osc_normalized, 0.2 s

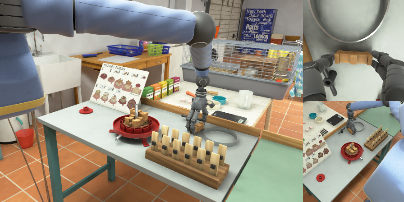R 923 -316 835, 0 -1 -100, -100 -3 0, 100, tips 0 -62 177, 15 60 178, -15 61 178. Base. Camera -134 -973 1415, 67 65 -34, 71 -71 4

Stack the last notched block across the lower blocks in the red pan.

[0.000, 0.000, 0.000, 0.000, 0.000, 0.000, -0.07, 0.000, 0.106, -0.005, 0.000, -0.073, 0.001, 0.000, -0.072, 0.001, 0.000, 0.000, 0.000]
